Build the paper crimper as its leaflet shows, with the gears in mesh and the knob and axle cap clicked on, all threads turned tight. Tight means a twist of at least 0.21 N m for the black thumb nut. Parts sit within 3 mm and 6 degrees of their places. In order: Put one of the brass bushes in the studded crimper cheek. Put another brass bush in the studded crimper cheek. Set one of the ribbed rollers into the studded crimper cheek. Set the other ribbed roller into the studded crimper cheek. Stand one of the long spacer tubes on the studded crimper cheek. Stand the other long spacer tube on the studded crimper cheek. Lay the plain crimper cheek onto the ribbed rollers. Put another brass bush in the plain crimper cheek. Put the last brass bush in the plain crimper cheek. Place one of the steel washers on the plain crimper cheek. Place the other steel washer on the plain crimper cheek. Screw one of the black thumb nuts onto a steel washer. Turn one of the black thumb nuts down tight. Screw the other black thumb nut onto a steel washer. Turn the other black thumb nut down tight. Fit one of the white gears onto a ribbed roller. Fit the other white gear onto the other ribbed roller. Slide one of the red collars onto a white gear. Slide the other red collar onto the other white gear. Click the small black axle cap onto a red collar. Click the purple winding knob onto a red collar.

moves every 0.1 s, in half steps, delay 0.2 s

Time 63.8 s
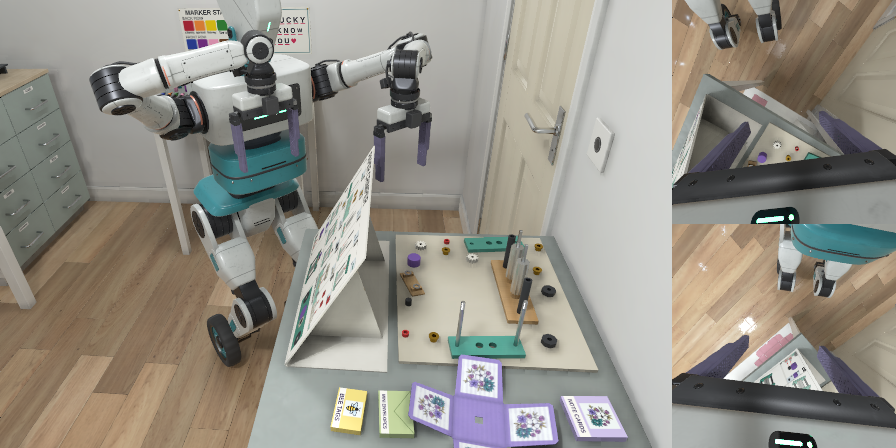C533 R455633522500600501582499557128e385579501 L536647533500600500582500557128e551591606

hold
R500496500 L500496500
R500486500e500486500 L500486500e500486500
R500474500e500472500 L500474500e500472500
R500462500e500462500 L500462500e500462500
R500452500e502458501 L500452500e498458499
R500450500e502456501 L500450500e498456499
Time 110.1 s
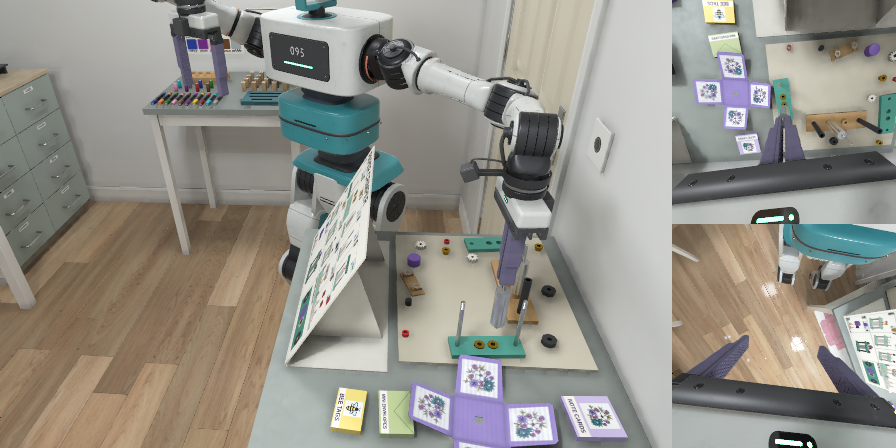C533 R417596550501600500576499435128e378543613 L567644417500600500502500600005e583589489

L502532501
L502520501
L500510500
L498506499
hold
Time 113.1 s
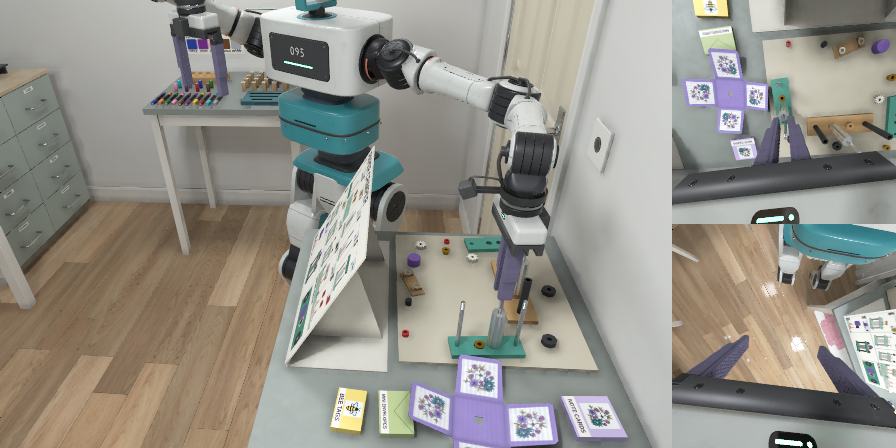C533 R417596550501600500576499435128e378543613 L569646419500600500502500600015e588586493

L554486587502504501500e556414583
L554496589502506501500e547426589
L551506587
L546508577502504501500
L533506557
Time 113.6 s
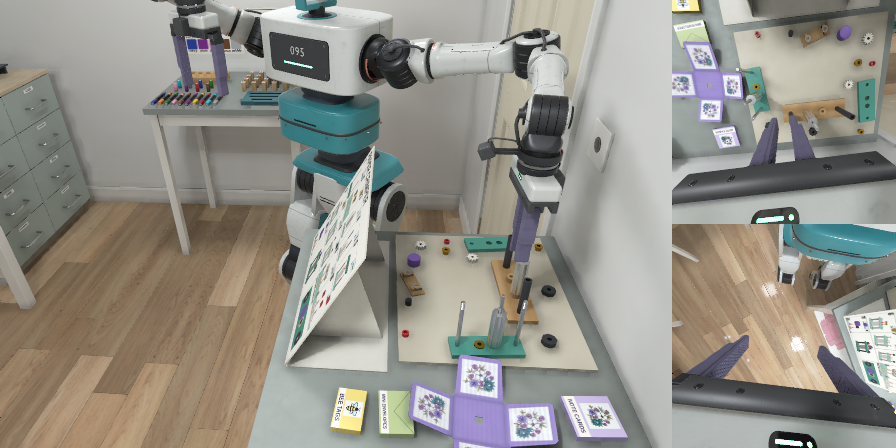C533 R417596550501600500576499435128e378543613 L583641443500600500507500600022e601565515

L522506536502502501500
L512506517
L504502508
L502500504
hold
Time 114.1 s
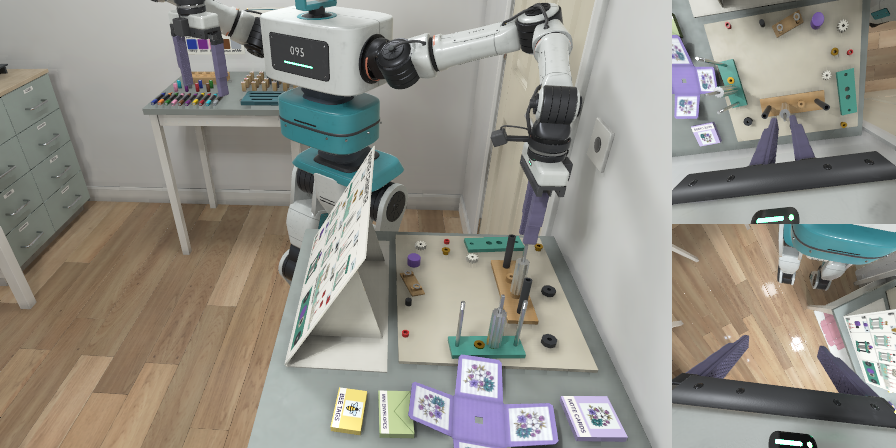C533 R417596550501600500576499435128e378543613 L589643452500600500509500600022e604560524

hold
hold
hold
L501516498
L501534498
L501542498
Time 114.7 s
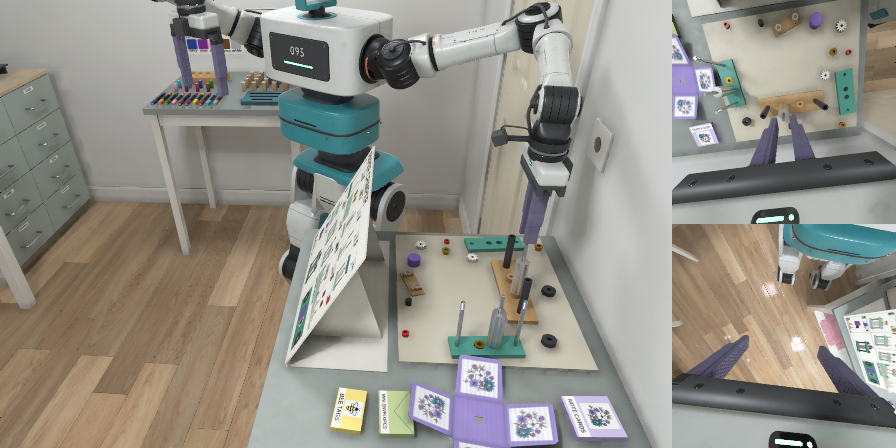C533 R417596550501600500576499435128e378543613 L589644452500600500508500600022e604561524

L500540500
L499524502
L500508500
L500502500
hold
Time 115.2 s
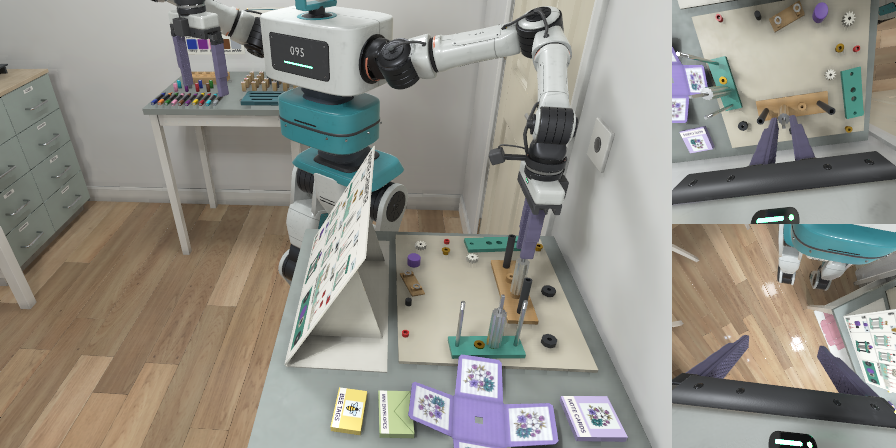C533 R417596550501600500576499435128e378543613 L589652452500600500508500600022e603562522

L500500500
L500500500500500500478
hold
hold
hold
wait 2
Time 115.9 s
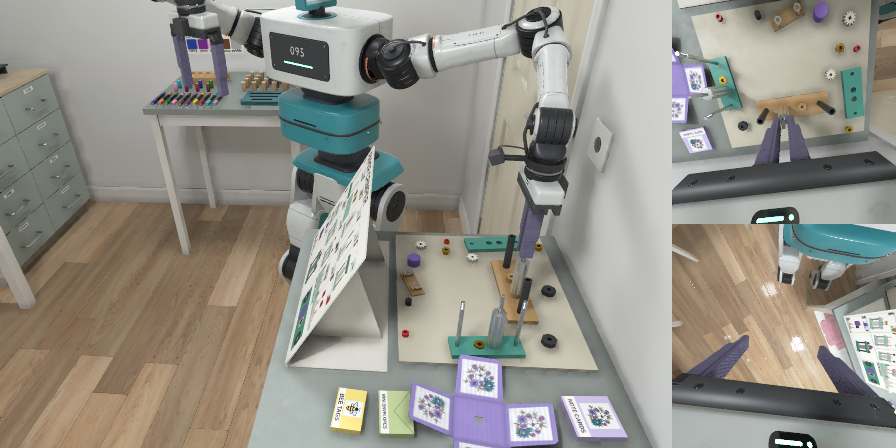C533 R417596550501600500576499435128e378543613 L589652452500600500508500600005e603562522

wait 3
Le494486498
Le488472493
Le486472492
Le485472490
L500496500e483470492
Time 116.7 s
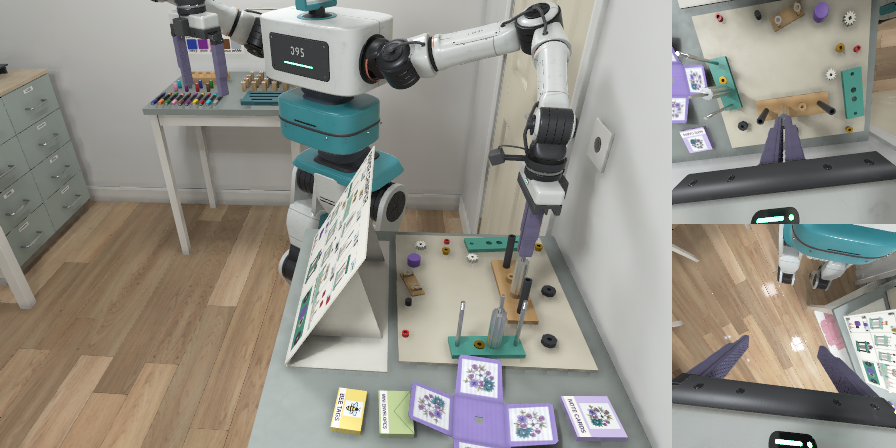C533 R417596550501600500576499435128e378543613 L589652452500600500508500600005e602558521

L500478500e489474501
L500454500
L498430496
L492412488500496500500
L475412470500492500500
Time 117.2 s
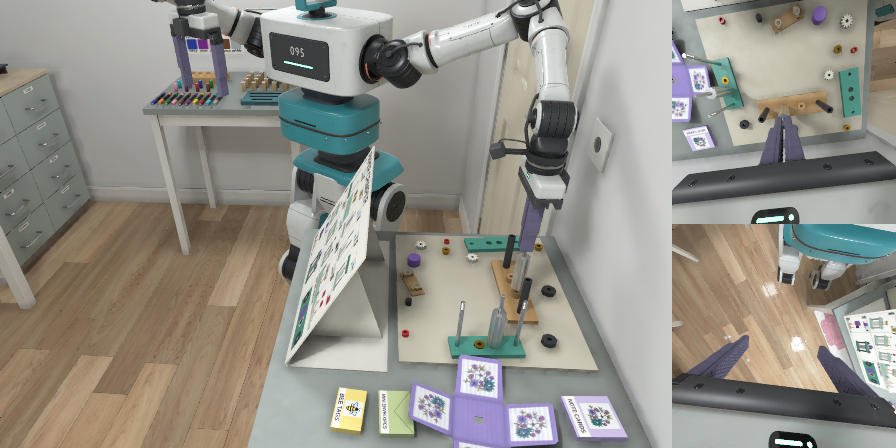C533 R417596550501600500576500435128e378543613 L589643451500600500508500600005e599551522

L462418452500488500500
L446434436500482500500
L439448426500480500500
L441466427500480500500
L443478431497482500500
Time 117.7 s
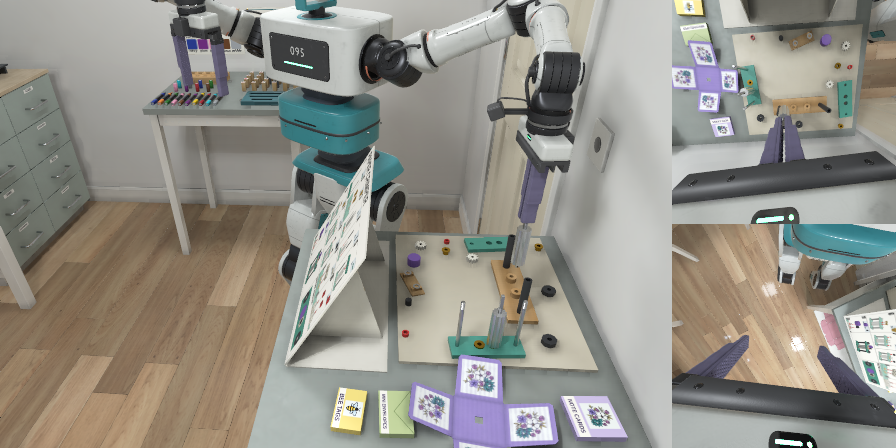C533 R417596550500600500576500435128e378543613 L577623438500600501495499600005e593551510

L446488433497482500500
L447500435497482500500
L451518440497484500500
L463536457496490502500
L479548475496496502500
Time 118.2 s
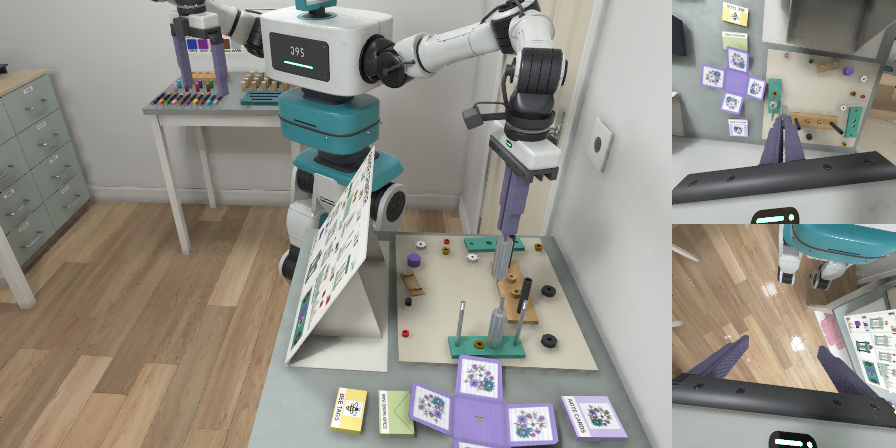C533 R417596550500600500576500435128e378543613 L564622421500600502478498598005e578553493

L490548490
L495540496
L498524499500500500500
L500510500
hold
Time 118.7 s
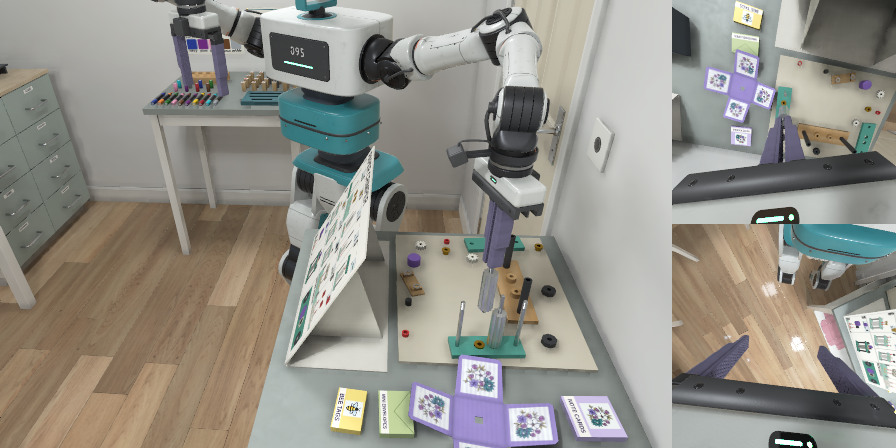C533 R417596550501600500576500435128e378543613 L561633417500600501476499597005e576557490

hold
hold
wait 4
L500520500
L500542500
L503558500
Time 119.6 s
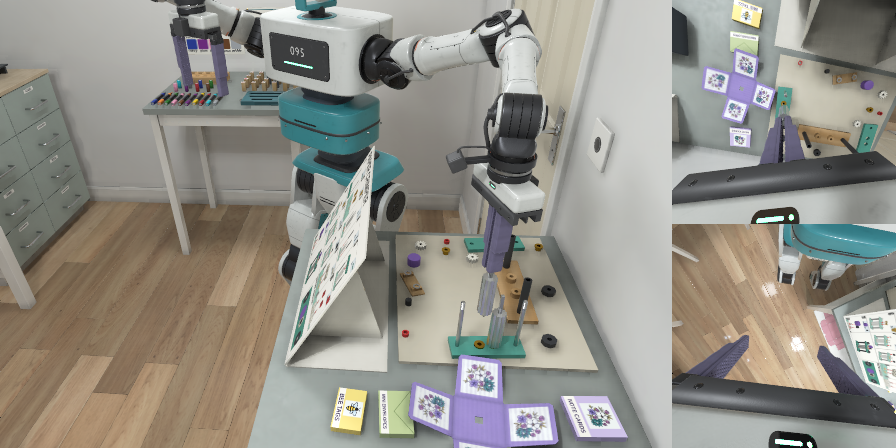C533 R417596550501600500576499435128e378543613 L561635417500600500476500597005e577557490

L503560500
L501554498
L500540500
L500522500
L500510500
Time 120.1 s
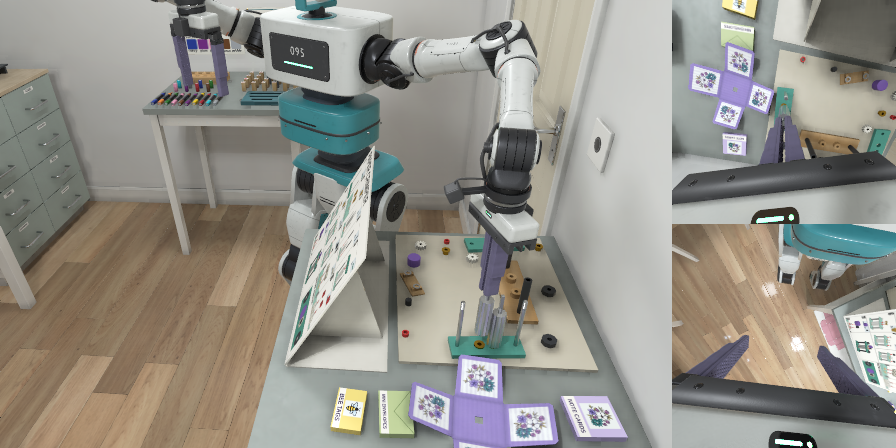C533 R417596550501600500576499435128e378543613 L561649417500600501476499597005e577563488

hold
hold
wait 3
L500500500
L500502500
L500504500
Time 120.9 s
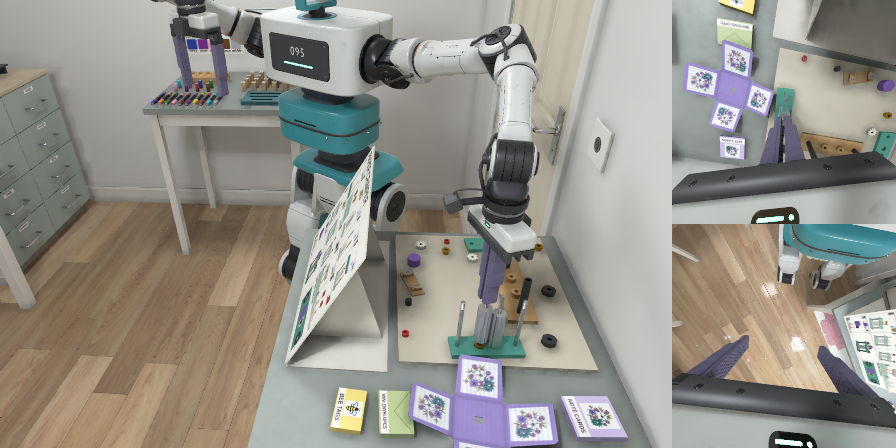C533 R417596550501600500576499435128e378543613 L561651417500600500476500597005e577563488

L500504500
L500504500
L500506500
hold
hold
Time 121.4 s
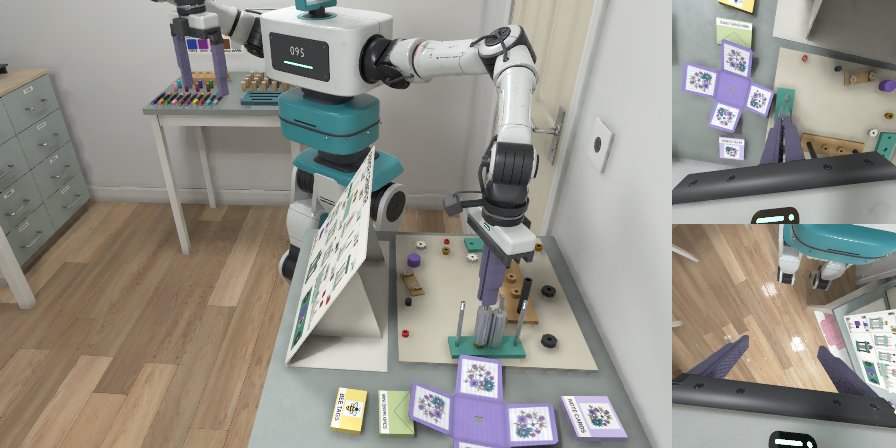C533 R417596550501600500576499435128e378543613 L561652417500600500476500597005e576564487

hold
L500504500
L500512500500500500510
L500510500
hold
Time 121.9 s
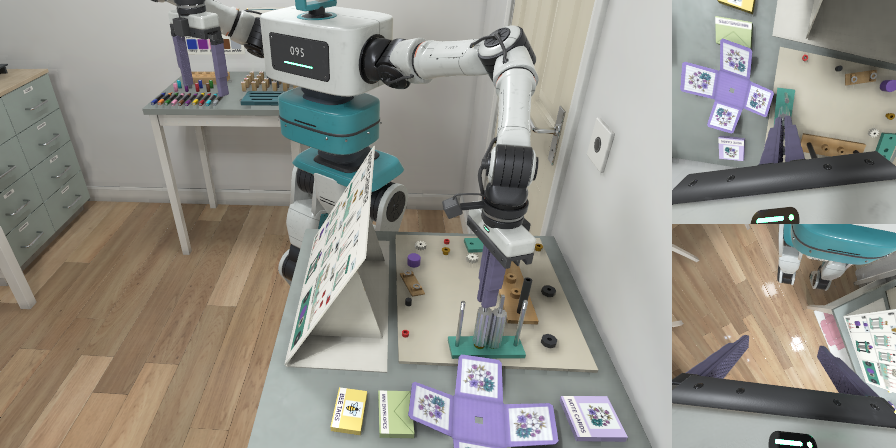C533 R417596550501600500576499435128e378543613 L561654417500600500476499597005e576564487

hold
hold
hold
L502498501
L502478501
L502458504
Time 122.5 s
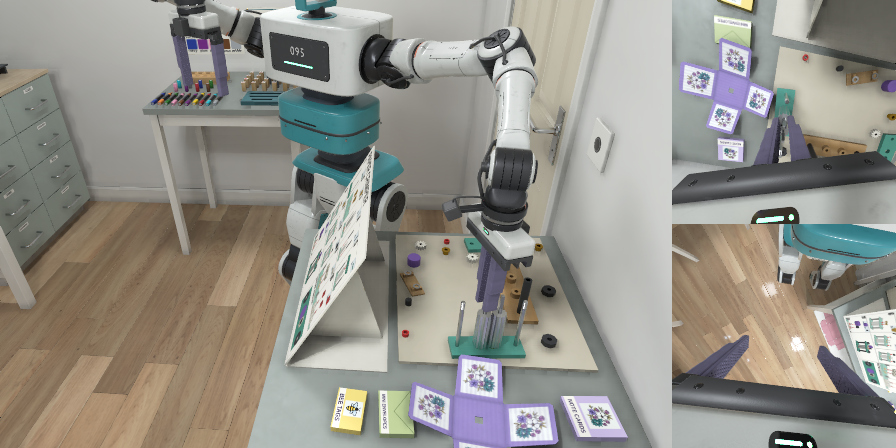C533 R417596550501600500576499435128e378543613 L561654417500600500476500597015e576564487

L507448516
L515454532
L522470546500500500500e545484543
L526486554e535468546
L529492557500500500515e527456547
